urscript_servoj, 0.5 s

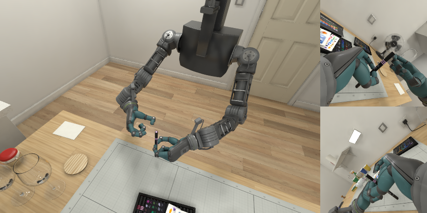R joints 50 12 -30 72 84 -38 38, 709 29 190, -3 99 -10, 100 4 3, 26, tips 16 18 107, 17 75 108, 6 44 74, -10 40 66. L joints 38 12 -18 79 63 -40 43, 722 51 119, 18 -96 -22, -98 -18 -2, 3, tips 18 -31 107, 19 -52 108, 6 -45 63, -10 -43 56. Torso joints 158. Base. Camera 1024 237 653, -65 -36 -67, -51 86 3
servoj([0.8672, 0.2071, -0.5195, 1.2597, 1.4692, -0.6713, 0.6678]) # right
rq_move(185) # right
set_thumb([0.016, 0.018, 0.107]) # right
set_index([0.017, 0.075, 0.108]) # right
set_middle([0.006, 0.044, 0.074]) # right
set_ring([-0.010, 0.040, 0.066]) # right
servoj([0.6622, 0.2073, -0.3150, 1.3817, 1.1072, -0.7047, 0.7488]) # left
rq_move(247) # left
set_thumb([0.018, -0.031, 0.107]) # left
set_index([0.019, -0.052, 0.108]) # left
set_middle([0.006, -0.045, 0.063]) # left
set_ring([-0.010, -0.043, 0.056]) # left
set_torso([0.158])
set_base([0.000, 0.000, 0.0000])

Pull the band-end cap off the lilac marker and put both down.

servoj([0.8722, 0.1869, -0.5205, 1.2367, 1.4705, -0.6641, 0.6735]) # right
rq_move(191) # right
set_thumb([0.016, 0.021, 0.106]) # right
set_index([0.017, 0.072, 0.107]) # right
set_ring([-0.010, 0.040, 0.065]) # right
servoj([0.6650, 0.2075, -0.3150, 1.3769, 1.1099, -0.7074, 0.7481]) # left
rq_move(255) # left
set_thumb([0.017, -0.032, 0.105]) # left
set_index([0.020, -0.047, 0.105]) # left
